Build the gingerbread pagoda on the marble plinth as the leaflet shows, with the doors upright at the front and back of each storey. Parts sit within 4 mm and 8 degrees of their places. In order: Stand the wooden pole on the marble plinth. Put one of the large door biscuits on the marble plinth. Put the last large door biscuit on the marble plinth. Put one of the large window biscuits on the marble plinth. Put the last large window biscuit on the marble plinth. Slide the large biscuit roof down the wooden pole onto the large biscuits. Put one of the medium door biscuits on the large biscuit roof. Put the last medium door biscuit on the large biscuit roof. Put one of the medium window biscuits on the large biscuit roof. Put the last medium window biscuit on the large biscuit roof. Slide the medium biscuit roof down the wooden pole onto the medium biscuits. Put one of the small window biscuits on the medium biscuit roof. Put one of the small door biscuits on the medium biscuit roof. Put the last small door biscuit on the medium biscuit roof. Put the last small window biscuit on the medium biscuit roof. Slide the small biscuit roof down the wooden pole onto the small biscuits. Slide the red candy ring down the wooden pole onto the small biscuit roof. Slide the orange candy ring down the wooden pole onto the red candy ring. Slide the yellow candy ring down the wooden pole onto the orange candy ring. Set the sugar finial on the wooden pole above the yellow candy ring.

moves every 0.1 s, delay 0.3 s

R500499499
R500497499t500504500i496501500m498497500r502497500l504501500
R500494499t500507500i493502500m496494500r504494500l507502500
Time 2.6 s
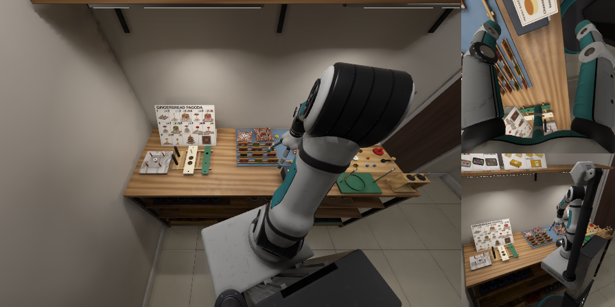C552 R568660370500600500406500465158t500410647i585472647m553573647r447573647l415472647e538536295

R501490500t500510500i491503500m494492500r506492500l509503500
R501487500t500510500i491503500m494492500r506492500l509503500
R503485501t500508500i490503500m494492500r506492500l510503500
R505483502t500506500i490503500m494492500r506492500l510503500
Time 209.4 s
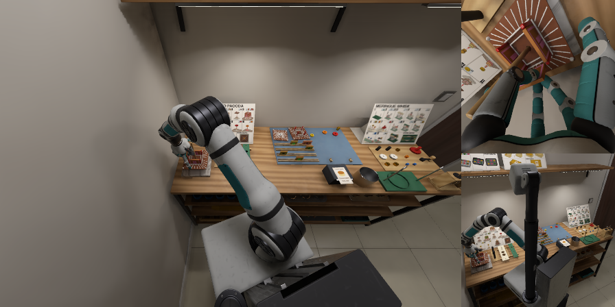C552 R429689393508597522400508501003t500490646i589471645m506507647r494507646l410471645e481566322

R501504501497500500500t501518488
R502505501t501518488
R502505500499500501500t501518488
R501504500499500501500t501518488r511480484
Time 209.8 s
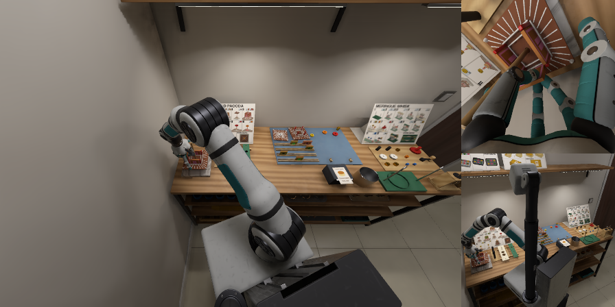C552 R429692393508598520400508500003t500490646i589471645m506507647r494507646l410471645e480568323

R501504499t501518488
R501505500t501518488
R501505500500500500500t501518489
R502504500t501518489
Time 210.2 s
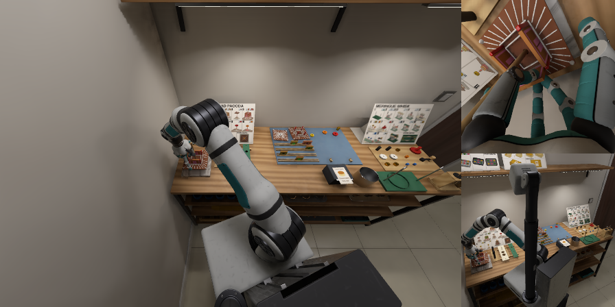C552 R429694394507598518400508500003t500490646i589471645m506507647r494507646l410471645e480570325

R502504499t501518488
Rt501518488m491489492
R501500499t501518488
Rt501518488
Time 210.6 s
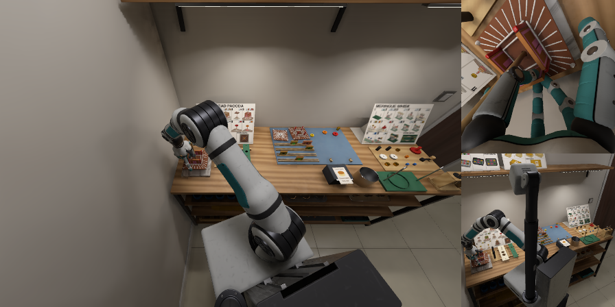C552 R429696394508598518400508500003t500490646i589471645m506507647r494507646l410471645e480571325

Rt501518488
Rt501518488
R501501500t501518488
R501503500499500500500t501518488
R501505500t502518488
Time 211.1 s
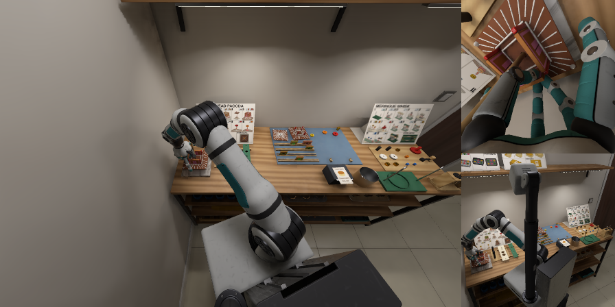C552 R429697394508598518400508500003t500490646i589471645m506508647r494507646l410471645e479571325

R501504500499500500500t502518488
R501502499499500500500t502518488
R501500499t502518488m492489492
Rt502518488
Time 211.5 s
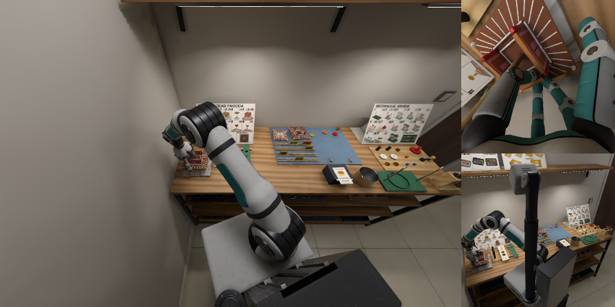C552 R429699394508598517400508500003t500490646i589471645m506507647r494507646l410471645e479573326

Rt502518488
Rt502517489r511481485
Rt501508495m496495496r505490493
Rt500499500m500501500r500499500
Rr500501500
Rm500501500r500501500
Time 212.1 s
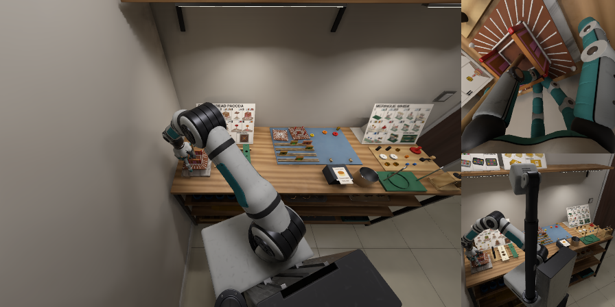C552 R429700394508598516400508500004t500489646i589471645m506507647r494507646l410471645e479573326

Rt500500499m500501499r500501499
Rt500499499i502500499m501501499r499501499l498500499
Rt500495499i504499498m503504499r497505499l496499498
Rt500492500i512496493m503505500r496506500l487496492
